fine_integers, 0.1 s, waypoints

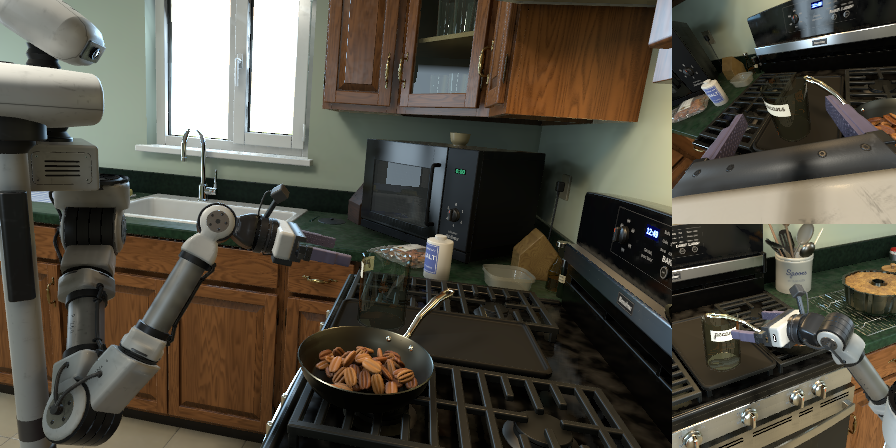R 604 -332 185, 91 -35 -21, -36 -93 0, 110. Camera 121 -1009 417, 56 80 -21, 82 -56 7
60356,-33154,18495,22439,-4119,18097,10968

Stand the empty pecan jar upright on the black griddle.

done
